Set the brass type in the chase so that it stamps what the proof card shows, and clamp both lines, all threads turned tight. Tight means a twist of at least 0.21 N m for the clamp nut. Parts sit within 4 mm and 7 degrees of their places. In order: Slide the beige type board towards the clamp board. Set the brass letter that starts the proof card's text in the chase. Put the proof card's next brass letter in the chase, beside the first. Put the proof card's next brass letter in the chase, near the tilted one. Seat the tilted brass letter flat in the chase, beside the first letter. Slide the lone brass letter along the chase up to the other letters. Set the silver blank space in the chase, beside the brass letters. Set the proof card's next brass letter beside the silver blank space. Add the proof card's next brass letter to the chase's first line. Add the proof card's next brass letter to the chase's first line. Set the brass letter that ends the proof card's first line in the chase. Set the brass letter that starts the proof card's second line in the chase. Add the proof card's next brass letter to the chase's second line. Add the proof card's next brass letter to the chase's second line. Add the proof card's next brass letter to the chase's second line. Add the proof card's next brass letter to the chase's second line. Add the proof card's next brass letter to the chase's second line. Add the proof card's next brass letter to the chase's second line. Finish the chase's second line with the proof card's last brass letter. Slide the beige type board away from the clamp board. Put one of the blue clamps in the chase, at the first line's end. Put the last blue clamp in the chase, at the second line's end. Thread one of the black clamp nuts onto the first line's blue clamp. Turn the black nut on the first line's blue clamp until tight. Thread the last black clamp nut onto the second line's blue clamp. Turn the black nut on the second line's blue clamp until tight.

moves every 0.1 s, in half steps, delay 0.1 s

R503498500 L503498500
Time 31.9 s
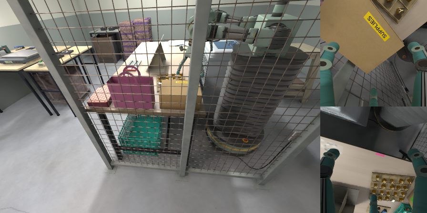C539 R587585554500600500465500406142t500418647i571541647m429541647e626536612 L541586443500600500535500594142t500582647i571459647m429459647e580544499

R503492500 L503492500
R503478500e499482499 L503478500e499482499
R501460499e499464499 L501458499e499464499
R501446499e499450499 L501444499e499448499
R503446497e499450499 L503446500e499448499
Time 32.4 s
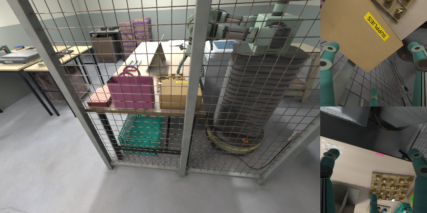C539 R587581554500600500465500406142t500418647i571541647m429541647e626531612 L541582443500600500535500594142t500582647i571459647m429459647e580539499

R504458499e499460499 L503458500e500460500
R503474500
hold
hold
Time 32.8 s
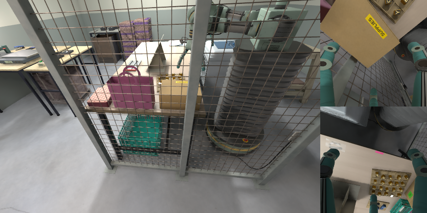C539 R587574554500600500465500406142t500418647i571541647m429541647e626526612 L541576443500600500535500594142t500582647i571459647m429459647e580534499

hold
hold
Rt500501500i499500500m501500500 L504494499
R510498504500494500500t500509500i492496500m508496500
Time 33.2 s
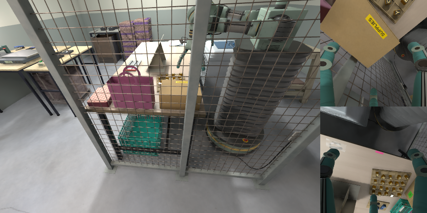C539 R587574554500600500465500406142t500418647i571541647m429541647e626525612 L541576443500600500535500594142t500582647i571459647m429459647e580534499

R517498514500482500500t500512500i490494500m510494500
R540500536500458500500t500511500i491494500m509494500
R563502558500432500500t500508499i491495499m509495499
R587504576500408500500t500506500i491495500m509495500
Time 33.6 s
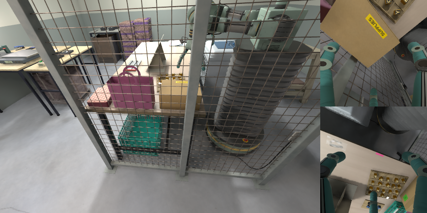C539 R592575559500600500484500401119t500432647i558534647m442534647e631525617 L541576443501600500535500594142t500582647i571459647m429459647e580534499

R599504588499394501500t500505500i491495500m509495500
R605504593500388500500t500506500i490494500m510494500
R606504595500386500500t500507500i490494500m510494500
R605504593500386500500t500508500i491494500m510494500
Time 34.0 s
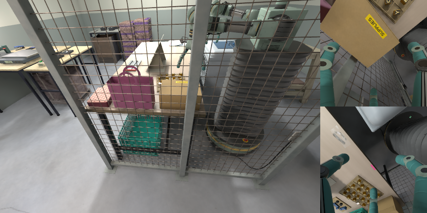C539 R609576575499600500546500411095t500440647i546527647m454527647e650523632 L541576443500600500535500594142t500582647i571459647m429459647e580534499

R605504593499386499500t500508500i496498500m504498500
R603504592500386500500t500508500i496498500m503498500
R603504592501386499500t500508500i498499500
R602504590501388499500t500501500i493496499m507496499
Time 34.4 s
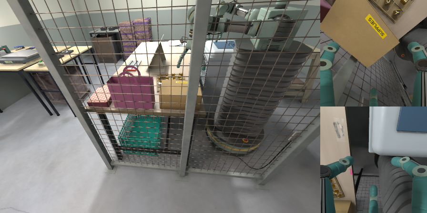C539 R624577589499600499587500451082t500449647i541524647m458524647e668522640 L541576443500600500535500594142t500582647i571459647m429459647e580534499

R600504589501390499500t500501500i499499500m501499500
R597504583500392500500t500507499i493496499m507496499
R595504581500396500500t500503500i502501500m498501500
R592504578500398500500
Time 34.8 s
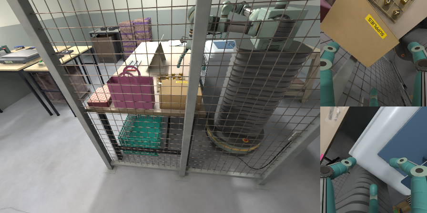C539 R640578605500600499599500513070t500454646i536521646m463521646e695525645 L541576444500600500535500594142t500582647i571459647m429459647e580534499

R589504578501402499500
R585504576501402499500
R583504575501404499500
R582504574500406500500
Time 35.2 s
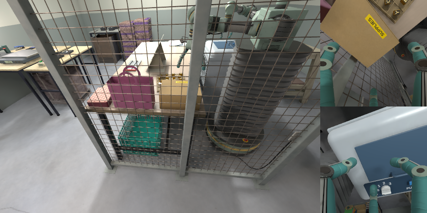C539 R657579620500600499572500570076t500454647i540523646m460523646e722536642 L541576444500600500535500594142t500582647i571459647m429459647e580534499

R583502572500406500500
R585502574501408501500
R570500560503422500500
R550500540503446500500
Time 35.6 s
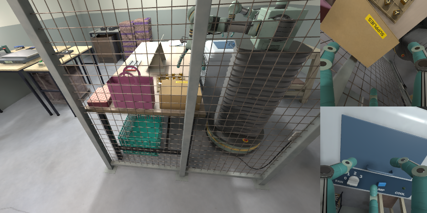C539 R670580633500600499528501596076t500453647i540523646m460523646e737543636 L541576444500600500535500594142t500582647i571459647m429459647e580534499

R526498519501470499500
R510498507501486499500
hold
hold
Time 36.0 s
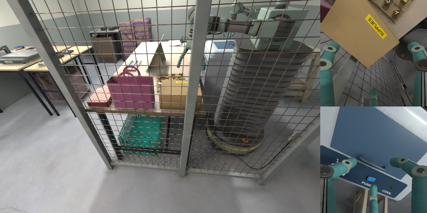C539 R673581636500600500514500599076t500453647i540523646m460523646e740543635 L541576443500600500535500594142t500582647i571459647m429459647e580534499

hold
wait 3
R501494496
hold
R501494496
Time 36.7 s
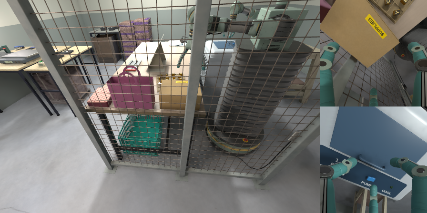C539 R673581636501600500514500599076t500453647i540523646m460523646e740543635 L541576444500600500535500594142t500582647i571459647m429459647e580534499

hold
R501496496
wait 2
B497499498
B489498493
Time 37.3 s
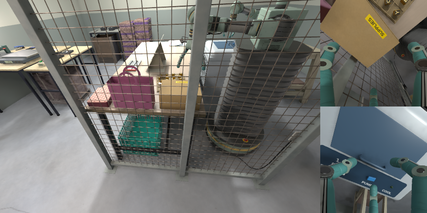C539 R674580636501600500515500599076t500453647i540523646m460523646e741543635 L541576444501600500535500594142t500582647i571459647m429459647e580534499

B478496485
B467494477
B457492470
B448491464
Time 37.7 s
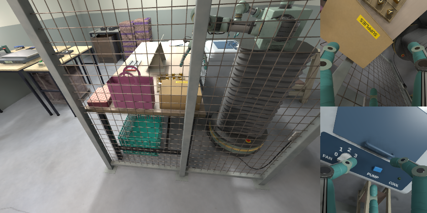C539 R694580634501600500521500598076t500453647i540523646m460523646e761543628 L550576450501600500540500591142t500582647i571459647m429459647e592534504

B441490459
B436490455
B432490453
B430489452
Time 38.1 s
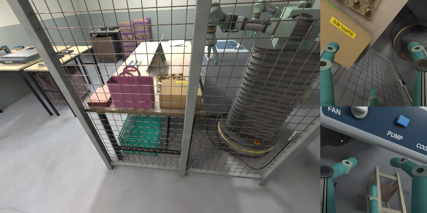C539 R736580627501600500532500595076t500453647i540523646m460523646e802543613 L571576462500600499552500586142t500582647i571459647m429459647e619534509

B430489452
B433489453
L499500499 B437490456
B443491460
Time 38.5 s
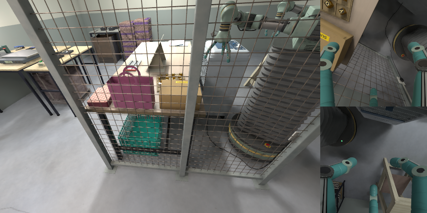C539 R780580612500600500545500589076t500453647i540523646m460523646e843543591 L595575471500600500563500578142t500582647i571459647m429459647e648534512

B450492466
B459493472
B470494479
B481496486
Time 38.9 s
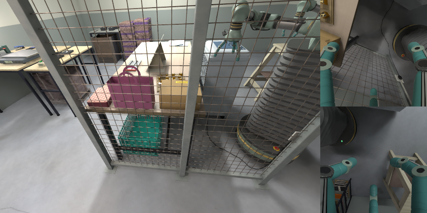C539 R807580600500600500552500585076t500453647i540523646m460523646e867543574 L610576475500600500569500573142t500582647i571459647m429459647e666534512

hold
hold
hold
hold
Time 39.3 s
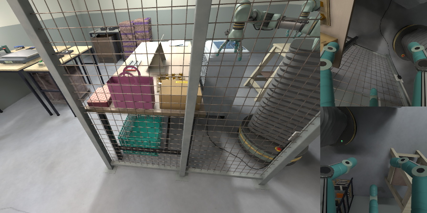C539 R809580600501600500553500585076t500453647i540523646m460523646e870543572 L611576477500600499570500572142t500582647i571459647m429459647e668534512

hold
hold
hold
hold
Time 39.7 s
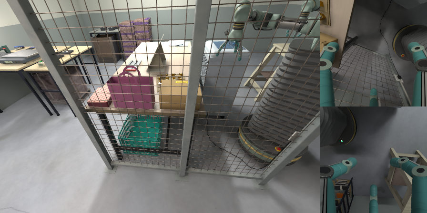C539 R810580599500600500553500585076t500453647i540523646m460523646e870543572 L612576476500600500570500572142t500582647i571459647m429459647e669534512

hold
hold
hold
hold
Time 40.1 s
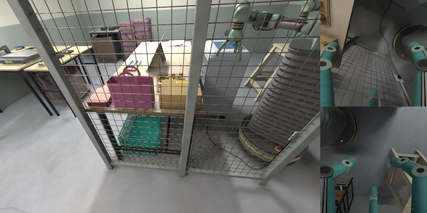C539 R809580599501600500553500585076t500453647i540523646m460523646e870543572 L611576476500600499570500572142t500582647i571459647m429459647e669534512

hold
B498499497
B495497490
B491495483
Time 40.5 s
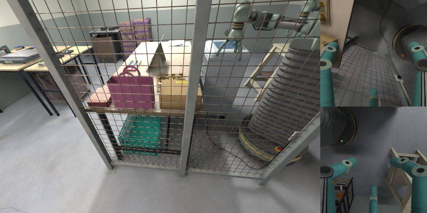C539 R811580599501600500554500584076t500453647i540523646m460523646e872543570 L612576478500600499570500571142t500582647i571459647m429459647e670534513

B487494476
B483492469
B480490462
B476488455
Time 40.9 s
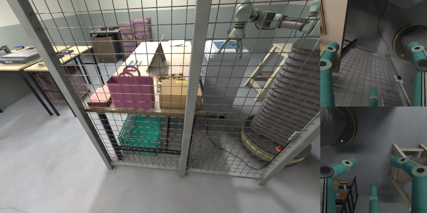C539 R829580592500600500561500579076t500453647i540523646m460523646e887543559 L620576489500600500576500565142t500582647i571459647m429459647e681534519

B473487449
B469485443
B466484438
B463483432
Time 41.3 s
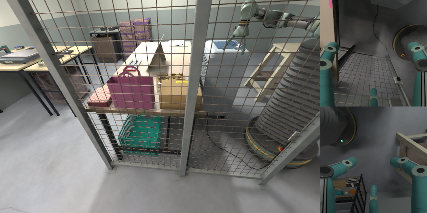C539 R860580576500600499573500569076t500453647i540523646m460523646e912543534 L638576507500600499585500552142t500582647i571459647m429459647e702534527

B461483427
B459482423
B457481420
B455480418
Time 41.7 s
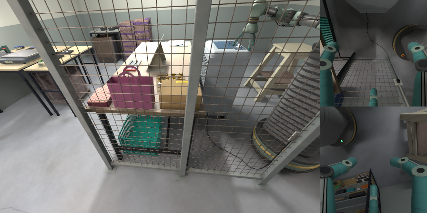C539 R898580547500600499586500551076t500453647i540523646m460523646e940543494 L666576527500600499595500532142t500582647i571459647m429459647e733534533

B454479415
B453479413
B452479411
B451479410
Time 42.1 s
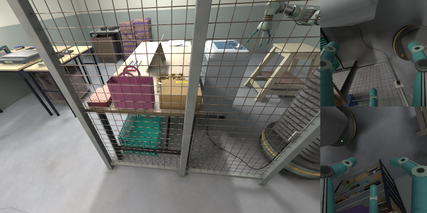C539 R933580504500600499596500529076t500453647i540523646m460523646e960543443 L703576542500600499600500508142t500582647i571459647m429459647e769534531

B451479410
B451479411
B452479412
B453479414
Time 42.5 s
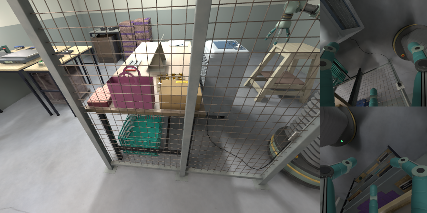C539 R956580452500600500600500504076t500453647i540523646m460523646e967543387 L743576548500600499598500483142t500582647i571459647m429459647e804534520

B455480416
B456480419
B458481422
B460482427
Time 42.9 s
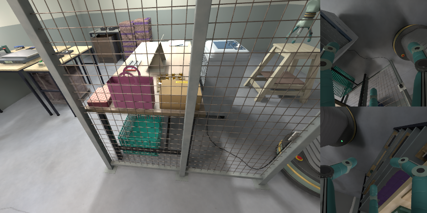C539 R965580402500600500598500480076t500453647i540523646m460523646e961543335 L780576544499600500592500460142t500582647i571459647m429459647e833534503

B463483431
B466484436
B469485441
B471487447
